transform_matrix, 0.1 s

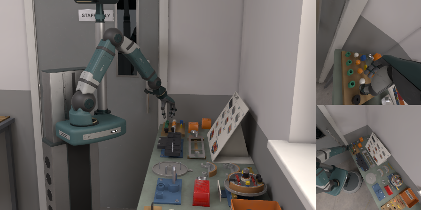R 57 539 90, 0 -1 -100, 2 100 -1, 30, tips 15 24 124, 23 69 125, 6 69 125. Base. Camera 1552 -785 627, -75 62 -23, 64 77 1
matrix: -1.000 0.022 0.001 0.057 0.022 1.000 -0.010 0.539 -0.001 -0.010 -1.000 0.090; gripper: 0.030; thumb: 0.015 0.024 0.124; index: 0.023 0.069 0.125; middle: 0.006 0.069 0.125
base: 0.000 0.000 0.000

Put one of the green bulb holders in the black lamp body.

matrix: -0.999 -0.039 -0.006 0.023 -0.039 0.999 -0.006 0.561 0.007 -0.006 -1.000 0.066; middle: 0.006 0.070 0.125
base: 0.000 0.000 -0.001
